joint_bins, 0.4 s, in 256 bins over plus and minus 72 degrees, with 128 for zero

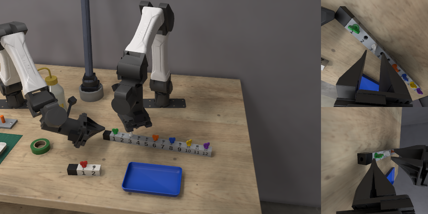R joints 40 26 118 -7 40 51, 281 83 47, -16 87 -46, -8 46 89, 0. L joints 19 6 111 63 90 41, 299 186 65, 1 0 -100, -37 93 0, 33. Camera 1117 256 710, -82 3 -57, 3 100 1

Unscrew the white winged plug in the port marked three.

129 133 128 123 129 129 0 128 129 131 124 128 128 111
